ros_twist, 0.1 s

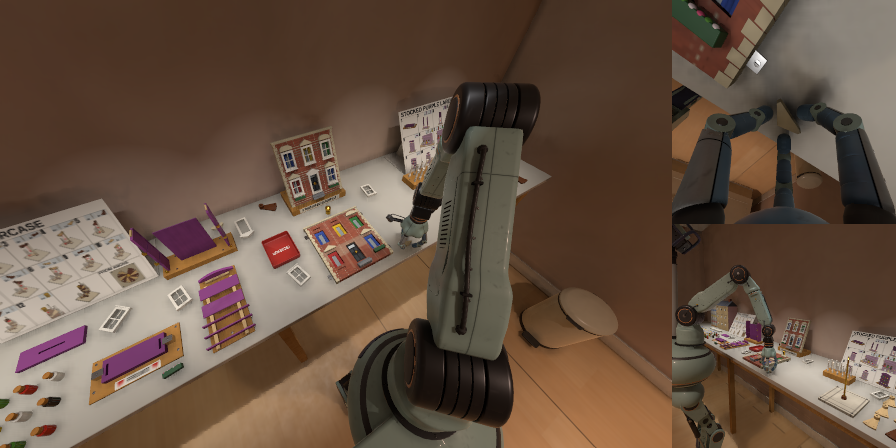R 332 -311 20, 0 0 -100, 21 -98 0, 34, tips 0 -23 147, 22 13 146, -24 14 146. Base. Camera 35 173 745, 55 -31 -78, -49 -87 0

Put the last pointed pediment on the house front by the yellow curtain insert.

twist: {linear: {x: 0.000, y: -0.002, z: -0.004}, angular: {x: 0.00, y: 0.00, z: 0.00}}
gripper: {position: 0.026}
thumb: {thumb_x: 0.000, thumb_y: 0.018, thumb_z: 0.000}
index: {index_x: -0.011, index_y: -0.007, index_z: 0.000}
middle: {middle_x: 0.017, middle_y: -0.009, middle_z: 0.000}
cmd_vel: {linear: {x: 0.000, y: 0.000}, angular: {z: 0.00}}
